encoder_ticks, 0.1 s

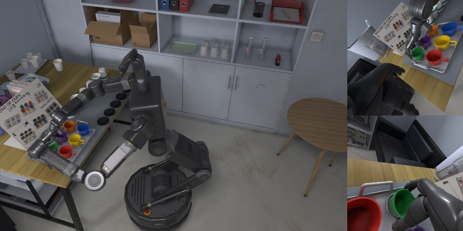R joints 80 10 -84 65 52 -56 38, 633 33 814, 1 -2 -100, 91 42 1, 91, tips 15 -6 124, 24 100 125, 6 100 126, -10 42 64, -22 39 59. L joints 66 45 -40 86 79 -81 -21, 570 250 934, 0 -1 -100, -65 76 0, 96, tips 15 12 123, 21 -106 124, 4 -106 125, -13 -107 122, -28 -104 102. Torso joints 238. Base. Camera -85 1235 2094, -3 -75 -66, -100 5 -1
2962,2161,1089,2793,2645,1412,2478,91,15,-6,124,24,100,125,6,100,126,-10,42,64,-22,39,59,2798,2558,1597,3025,2952,1130,1804,96,15,12,123,21,-106,124,4,-106,125,-13,-107,122,-28,-104,102,238,0,0,2048

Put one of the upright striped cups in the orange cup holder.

2984,2186,1105,2830,2662,1383,2472,91,15,-6,124,24,100,125,6,100,126,-10,41,65,-22,39,60,2798,2558,1597,3025,2952,1130,1804,96,15,12,123,21,-106,124,4,-106,125,-13,-107,122,-28,-104,102,238,0,0,2048
